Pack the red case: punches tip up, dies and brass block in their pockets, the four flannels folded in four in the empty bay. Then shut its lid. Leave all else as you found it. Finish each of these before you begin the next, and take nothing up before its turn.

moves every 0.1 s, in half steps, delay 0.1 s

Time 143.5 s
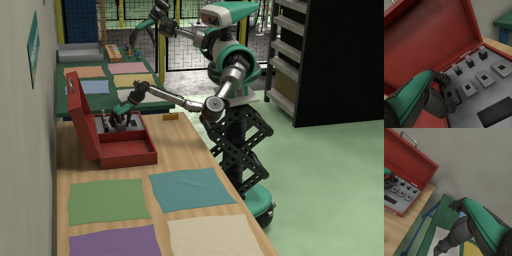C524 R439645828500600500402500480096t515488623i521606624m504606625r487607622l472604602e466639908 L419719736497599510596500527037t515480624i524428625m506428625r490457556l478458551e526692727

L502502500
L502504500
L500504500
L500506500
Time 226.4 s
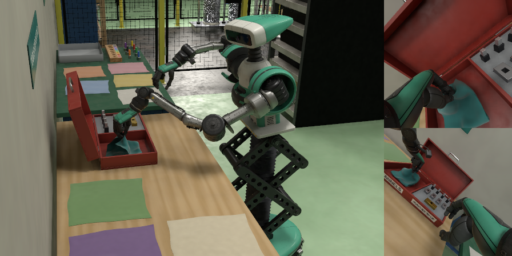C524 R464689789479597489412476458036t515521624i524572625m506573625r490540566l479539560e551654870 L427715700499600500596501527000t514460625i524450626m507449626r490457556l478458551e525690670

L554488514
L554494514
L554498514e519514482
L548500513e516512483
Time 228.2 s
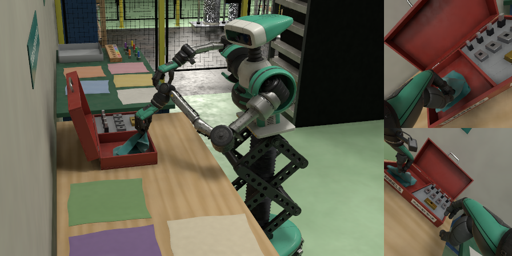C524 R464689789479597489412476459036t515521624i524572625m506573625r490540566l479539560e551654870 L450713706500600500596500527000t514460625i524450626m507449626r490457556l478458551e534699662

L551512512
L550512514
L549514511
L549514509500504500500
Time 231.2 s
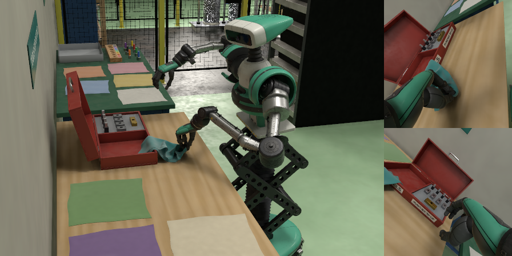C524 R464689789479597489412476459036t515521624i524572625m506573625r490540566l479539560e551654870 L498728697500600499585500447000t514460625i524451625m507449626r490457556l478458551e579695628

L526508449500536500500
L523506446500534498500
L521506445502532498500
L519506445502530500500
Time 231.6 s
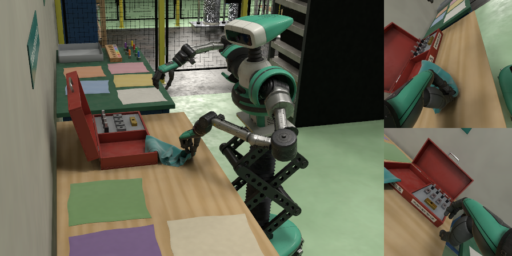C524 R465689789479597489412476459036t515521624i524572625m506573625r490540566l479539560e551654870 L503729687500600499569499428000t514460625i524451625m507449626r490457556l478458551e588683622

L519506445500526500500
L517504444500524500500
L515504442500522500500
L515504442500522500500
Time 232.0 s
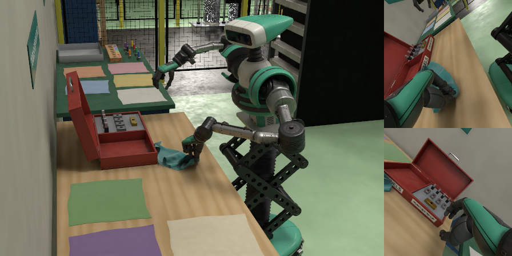C524 R464689789479597489412476459036t515521624i524572625m506573625r490540566l479539560e551654870 L507730676500600500554500416000t514459625i524451625m507449626r490457556l478458551e593675620

L515504444498522500500
L513502443500520500500
L513502443500520500500
L515502444500516500500
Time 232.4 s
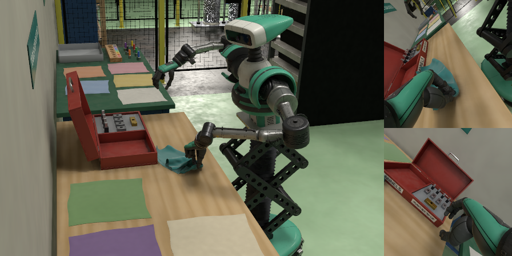C524 R464689789479597489412476459036t515521624i524572625m506573625r490540566l479539560e551654870 L510731664499600500541500409000t514459625i524451625m507449626r490457556l478458551e596669619

L515502442498512500500
L513502442498508498500
L513502442
L513502443500504500500
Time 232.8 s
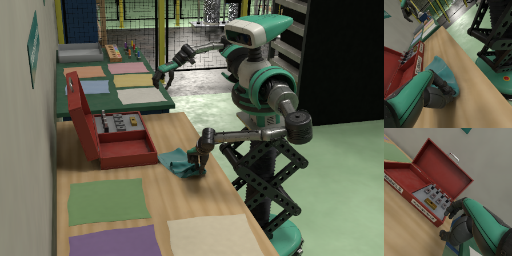C524 R464689789479597489412476458036t515521624i524572625m506573625r490540566l479539560e551654870 L512731654499600500533500406000t514459625i524451625m507449626r490457556l478458551e598665619

L513502443
L513502443500504500500
L515502442
L513500442
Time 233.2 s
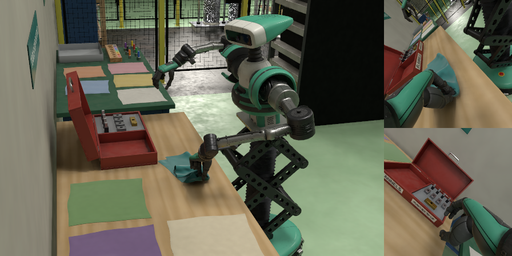C524 R464689789479597489412476459036t515521624i524572625m506573625r490540566l479539560e551654870 L515732641500600500530500405000t514459625i524451625m507449626r490457556l478458551e599661618

L513500442498504500500
L513502443
L512502445500504500500
L511502451
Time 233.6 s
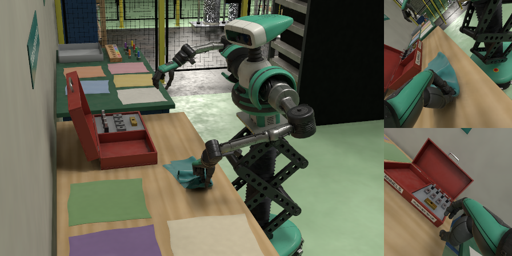C524 R464689789479597489412476459036t515521624i524572625m506573625r490540566l479539560e551654870 L518732630500600500528500404000t514459625i524451625m507449626r490457556l478458551e599659618

L509500459
L507500469498502500500
L505500477
hold
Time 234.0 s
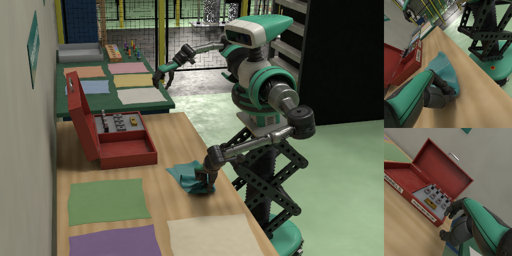C524 R464689789479597489412476458036t515521624i524572625m506573625r490540566l479539560e551654870 L520732620500600500527500404000t514459625i524451625m507449626r490457556l478458551e599660618

L501500496
hold
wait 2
L500486502
L501470506
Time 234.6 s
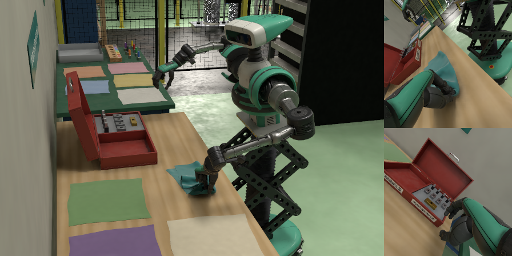C524 R464689789479597489412476459036t515521624i524572625m506573625r490540566l479539560e551654870 L520732619500600500527500404000t514459625i524451625m507449626r490457556l478458551e599661618

L500450510
L499438512
L497432512
L497432514
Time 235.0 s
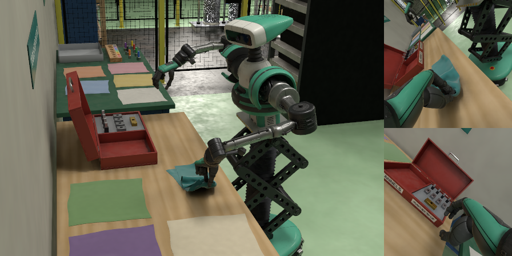C524 R464689789479597489412476459036t515521624i524572625m506573625r490540566l479539560e551654870 L520723620500600499527499404000t514459625i524451625m507449626r490457556l478458551e600655619

L499440512502502498500
L500450510
L501464506e504498501
L499472506
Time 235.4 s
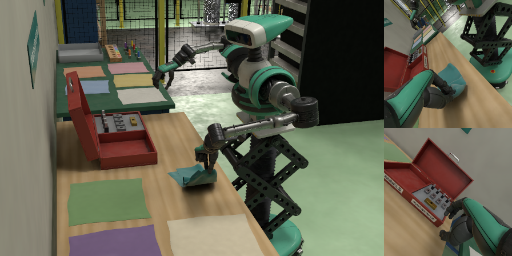C524 R464689789479597489412476459036t515521624i524572625m506573625r490540566l479539560e551654870 L520711623500600500526500403000t514460625i524451625m507449626r490457556l478458551e601650619

L499486504500500500500
hold
hold
hold
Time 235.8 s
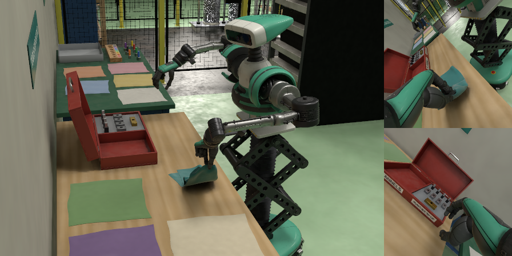C524 R464689789479597489412476458036t515521624i524572625m506573625r490540566l479539560e551654870 L520708624500600500526500404000t514460625i524451625m507449626r490457556l478458551e602650619

hold
L500498500
hold
L501502496504500501500
L502508490509500504500
L504514484517500506500
L505520477525500508500
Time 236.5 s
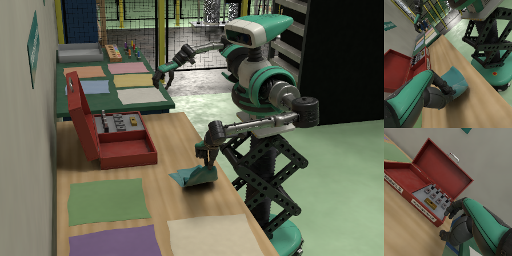C524 R464689789479597489412476458036t515521624i524572625m506573625r490540566l479539560e551654870 L520709623499600504526504404000t514460625i524451625m507449626r490457556l478458551e602650619

L506526473531500507500
L505528470533500508500
L504530472533500508500
L506532473533500510500
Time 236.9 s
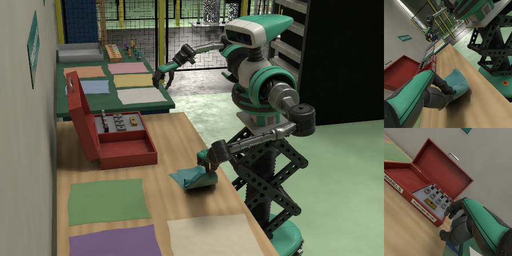C524 R465689789479597489412476459036t515521624i524572625m506573625r490540566l479539560e551654870 L521714618493596526526527407000t514460625i524451625m507449626r490457556l478458551e599658618

L507536471533500510500
L507540469533500510500
L506540473529500507500
L505536477525500506500
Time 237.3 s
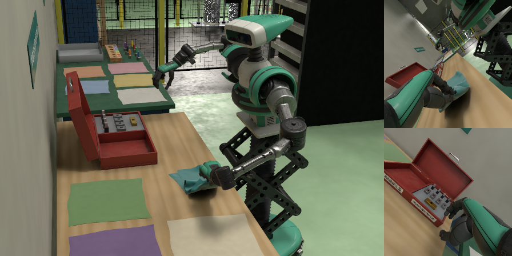C524 R465689789478597489412476459036t515521624i524572625m506573625r490540566l479539560e551654870 L522721613486587548523549416000t514460625i524451625m507449626r490457556l478458551e593672619

L504528481519500504500
L503520486516500504500
L504512493508502502500
hold
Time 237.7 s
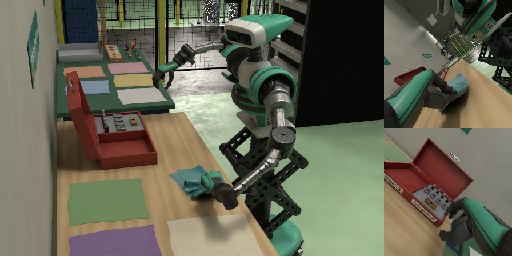C524 R464689789479597489412476459036t515521624i524572625m506573625r490540566l479539560e551654870 L523726610483580558522561423000t514460625i524451625m507449626r490457556l478458551e584682622

L500500500500500500500
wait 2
Lt506463481m498518489
Lt504475488i497508496m499510493r500501502l500501501
Lt502498497i500492500m500494498r500502506l501502505
Lt501514500i501482501m500483500r500503507l500501506
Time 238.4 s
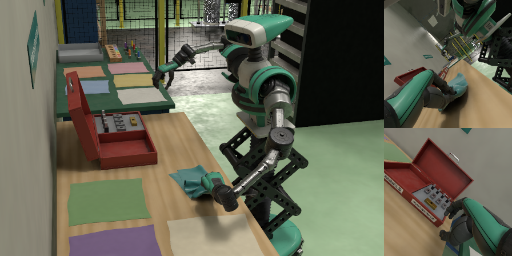C524 R464689789479597489412476459036t515521624i524572625m506573625r490540566l479539560e551654870 L523726610483579560521562424000t514460625i524451625m506449626r490458556l478458551e583683622

Lt501518500i501480500m499482500r500501507l501502507
Lt500518501i500484500m499485501
Lt500508500i499493499m499495500r500499503
Lt500502500i499499500r500500502l500500501
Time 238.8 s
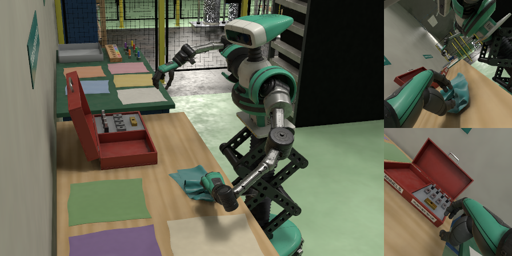C524 R464689789479597489412476458036t515521624i524572625m506573625r490540566l479539560e551654870 L523726610483579560521562424029t515475624i525431626m507430625r490460564l479461559e583683622

Lm500501500
Lt500499500
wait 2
L501482496494496499500
L499464494488492497500
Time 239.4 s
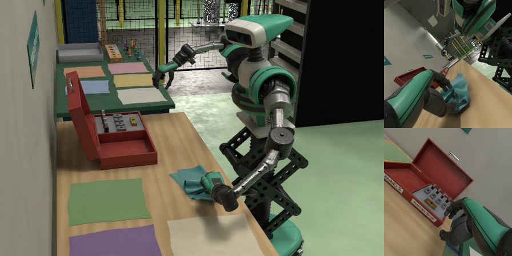C524 R464689789479597489412476459036t515521624i524572625m506573625r490540566l479539560e551654870 L523726610483579560521562424032t515476624i524430626m506430625r490460566l478461560e583683622

L493442494481488494500
L488432499477484491500
L487442505478476489500
L488460509482470488500
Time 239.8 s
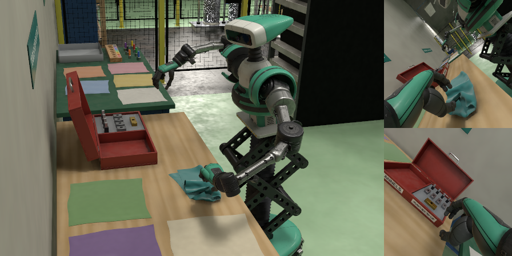C524 R465689789479597489412476458036t515521624i524572625m506573625r490540566l479539560e551654870 L522717608483586548529551419031t515476624i524430626m506430625r490460566l478461560e592674620

L487474511487468487500
Re500502500 L485474513487468487500e528388504
L482474514484468488500e528400513
L482472514484466488500e527418516
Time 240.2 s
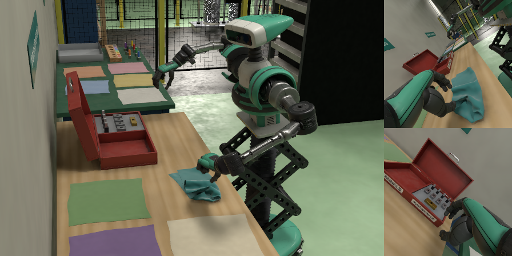C524 R465689789479597489412476459036t515521624i524572625m506573625r490540566l479539560e551654870 L519710610483592534550538422031t515476624i524430626m506430625r490460566l478461560e600653619

L484474515484466488500e529434519
L484474515485468486500e527448518
L482472516484468488500e525456518
L481472518484468488500e523464517
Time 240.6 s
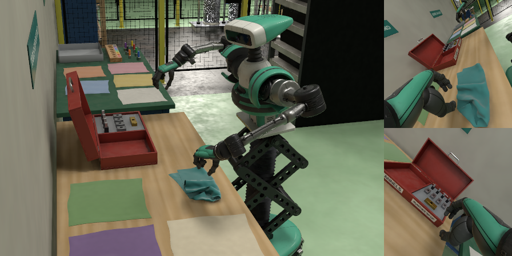C524 R464689789478597489412476459036t515521624i524572625m506573625r490540566l479539560e551654870 L515705613486597519570524432031t515476624i524430626m506430625r490460566l478461560e606639622

L482476514486472489500e517472514
L485478513490478491500e512482511
L490484510493484494500e508488508
L492490506495488497500e505492505
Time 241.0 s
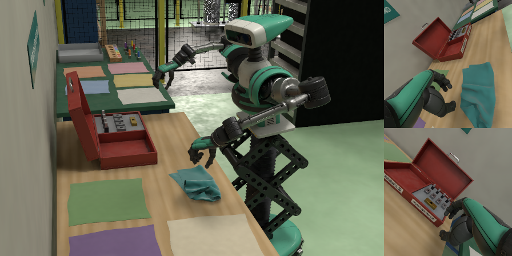C524 R464689789479597489412476459036t515521624i524572625m506573625r490540566l479539560e551654870 L512700615491599508583512446031t515476624i524430626m506430625r490460566l478461560e609633625

Le503494503
L498498502498498500500
L500500500
hold
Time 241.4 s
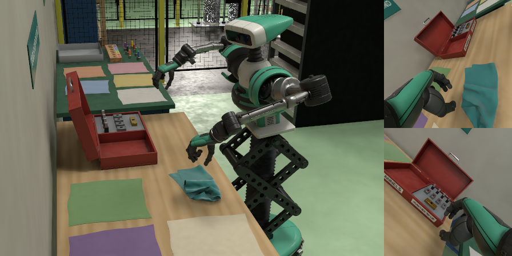C524 R465689789478597489412476458036t515521624i524572625m506573625r490540566l479539560e551654870 L511699616492600505586509450031t515476624i524430626m506430625r490460566l478461560e610632626

hold
B500501500
B499506500
B497512500
B495519500
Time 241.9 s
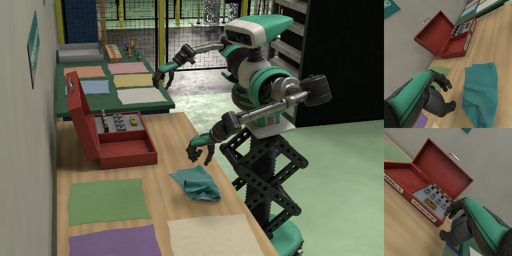C524 R465689789479597489412476459036t515521624i524572625m506573625r490540566l479539560e551654870 L511699616492600504586509450031t515476624i524430626m506430625r490460566l478461560e610632625

B493525501
B491531501
B490536501
B489541501
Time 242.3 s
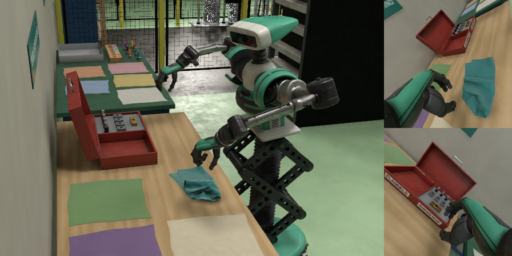C524 R469689781479597489412476458036t515521624i524572625m506573625r490540566l479539560e556654861 L515699608492600504586509450031t515476624i524430626m506430625r490460566l478461560e615632617

B488546501
B487549501
B487552501
B486554501
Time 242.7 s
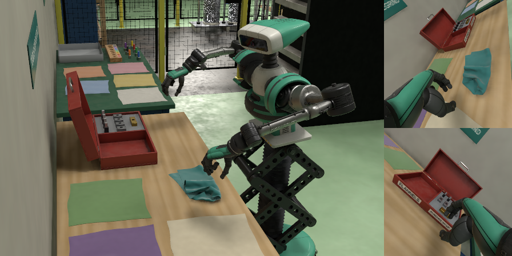C524 R479689763479597489412476458036t515521624i524572625m506573625r490540566l479539560e565654845 L526699591492600504587509451031t515476624i524430626m506430625r490460566l478461560e625632601

B485555501
B485555502
B486554502
B486553501
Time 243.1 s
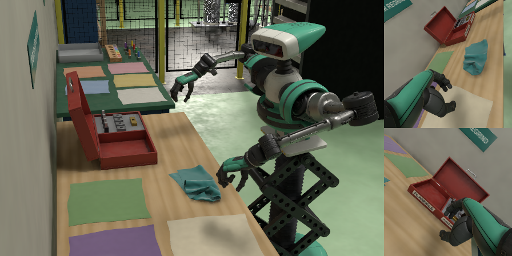C524 R491689743479597489413476458036t515521624i524572625m506573625r490540566l479539560e576654825 L538699570492600504587509451031t515476624i524430626m506430625r490460566l478461560e637632581

B486550501
B487548501
B489544501
B490539501
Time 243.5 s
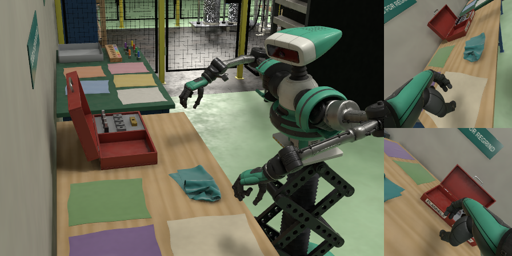C524 R501689724479597489413476457036t515521624i524572625m506573625r490540566l479539560e587654807 L550699552492600504587509451031t515476624i524430626m506430625r490460566l478461560e648632563

B491533501
B492528501
B494523500
B496516500
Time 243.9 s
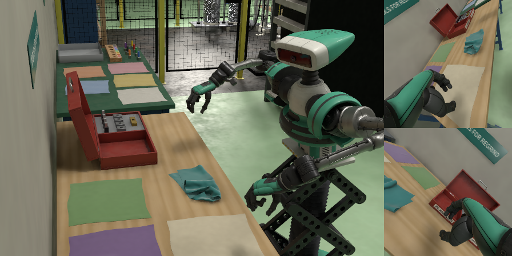C524 R509689711479597489413476457036t515521624i524572625m506573625r490540566l479539560e594654794 L558699539492600504587509452031t515476624i524430626m506430625r490460566l478461560e656632550

B498509500
hold
hold
hold
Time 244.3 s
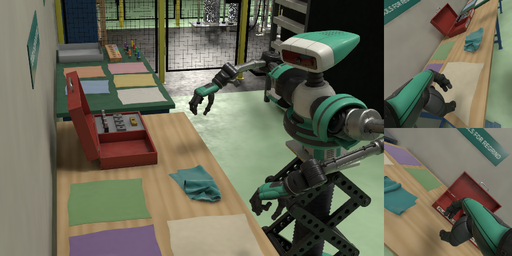C524 R511689707479597489413476457036t515521624i524572625m506573625r490540566l479539560e596654790 L560699535492600504587509452031t515476624i524430626m506430625r490460566l478461560e659632546

hold
hold
hold
hold
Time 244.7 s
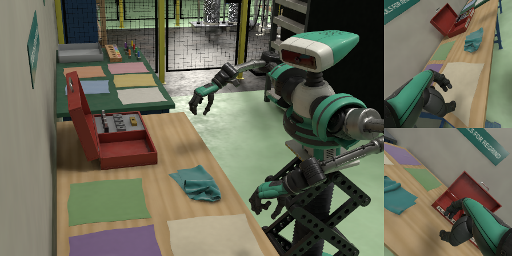C524 R511689707479597489413476457036t515521624i524572625m506573625r490540566l479539560e596654790 L560699535492600504587509452031t515476624i524430626m506430625r490460566l478461560e659632546

hold
R493506486500500498500t500505500i500495500m500495500 L489500520500498500500t500505500i500495500m500495500e498506498
R484512470501500496500 L476504542500496498500e497510495
R475520449503500495500t500505500i500495500m500495500 L460506567498494498500t500505500e485506493
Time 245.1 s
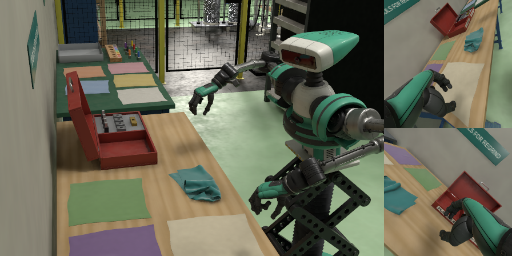C524 R511689707479597489413476457035t515522624i524571625m506572625r490540566l479539560e595654790 L559699536492600504587509452033t515477624i524429626m506429625r490460566l478461560e659632546

R465524437503502495500i500499500m500499500 L450508583499492496500e473496492
R463528430504502493500t501511498i499495499m500495499r500501498l500500499 L446508594499492496500e459486493
R463530430504500493500t500501500i500499500m500499500r500501500l501500500 L445510596499492496500
R465530430504500493500t501510497i499494498m500494498r500500498l500500499 L445508596498490498500
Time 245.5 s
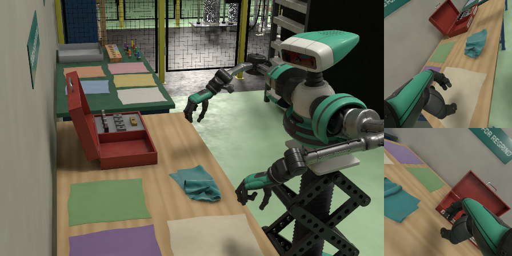C524 R505694695484598491411481457023t515528624i524566625m506567625r490540566l479539559e576656785 L550701552495600503590506456042t515482624i524425626m506425625r490460566l478461560e653632545

R465528428504502493500t499496501i500501500m500500501r500500501l500500501 L446508594498490498500e423442513
R465528428504502493500 L445508596498490498500e405422530
R463528430504500493500r500500501 L443510598498490498500e395416546
R464534432504500493500m500501500 L443508598500490498500
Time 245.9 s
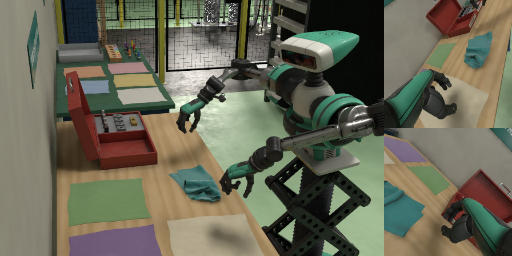C524 R498700680489599495410488457019t515531624i523564625m506564625r490540566l478539560e557660774 L539703571498600501593502462042t515482624i524425626m506425625r490460566l478461560e637621547

R466538435504500493500 L446510594500492498500e395438566
R470540442503502495500 L449514587498492500500e400452570
R475542447501500496500 L455522582498492498500e412478554
R478548452501500496500 L457534579500492498500e420514525
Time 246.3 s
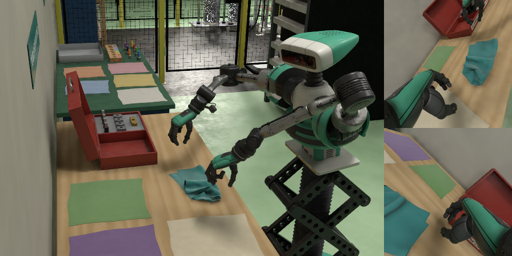C524 R491708667495600498410495457022t515528624i523565625m506565625r490540566l478539560e545663761 L528705590500600500595500468042t515482624i524425626m506425625r490460566l478461560e616608560

R478554452501500496500 L458550575500492500500e424546501
R478554454503500497500 L458556566502492502500e429564488
R482550461 L463552555502492502500e438572484
R484538470500500498500 L470540542e455568482
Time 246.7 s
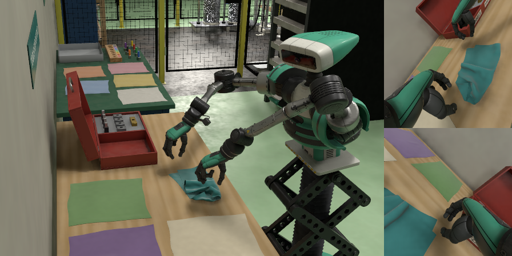C524 R487718658499600499410498457022t515528624i523565625m506565625r490540566l478539560e539668750 L520714605501600500596499473042t515482624i524425626m506425625r490460566l478461560e600615562

R491528477 L478532532500494502500e467562484
R495518487500500498500 L487520520e480544489
R497506493 L494508507
hold
